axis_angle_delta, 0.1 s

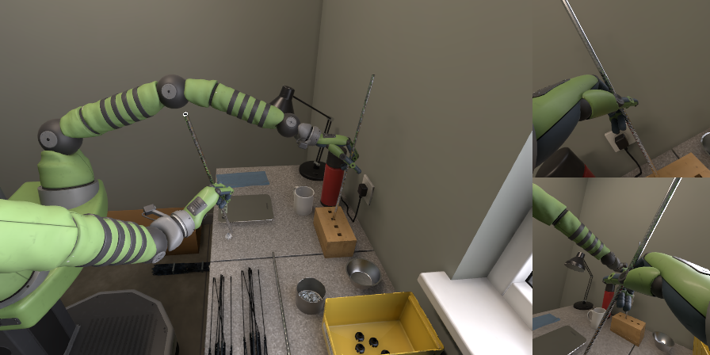R 586 -38 292, 45 71 -54, 62 19 76, 0, tips 55 67 136, 18 28 120, 5 28 118. L 991 104 279, 49 -21 -85, -85 10 -51, 0, tips 52 -69 136, 18 -28 120, 5 -28 118. Camera 624 -713 811, 9 83 -55, 99 -10 1

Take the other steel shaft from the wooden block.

right position: 0.0 0.0 0.0; thumb: -0.9 1.4 -0.4; index: -0.1 -0.3 -0.3; middle: 0.0 0.0 0.0
left position: 0.1 0.0 4.0; rotation: 0.79 -0.62 0.03 0.3; thumb: -0.9 -1.4 -0.5; index: -0.1 0.3 -0.1; middle: 0.0 -0.1 0.0
